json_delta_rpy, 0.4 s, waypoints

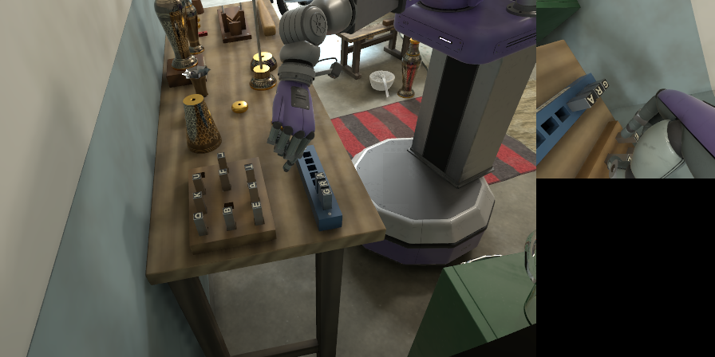R 736 300 107, 40 -11 -91, 27 96 0, 11, tips 15 26 122, 15 69 123, 6 36 87, -8 31 78, -18 32 70. Base. Camera 970 783 564, -27 -67 -69, -89 45 -9

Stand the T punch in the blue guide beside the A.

{"arm": {"position": {"x": 21.2, "y": -17.3, "z": -0.4}, "rotation": {"roll": 0.0, "pitch": -0.1, "yaw": -36.4}, "thumb": {"thumb_x": -0.2, "thumb_y": -0.5, "thumb_z": 0.0}, "index": {"index_x": -0.1, "index_y": 0.1, "index_z": 0.0}, "middle": {"middle_x": -0.2, "middle_y": -0.1, "middle_z": -0.5}, "ring": {"ring_x": 0.0, "ring_y": -0.2, "ring_z": -0.9}, "little": {"little_x": 0.2, "little_y": 0.2, "little_z": 0.6}}}
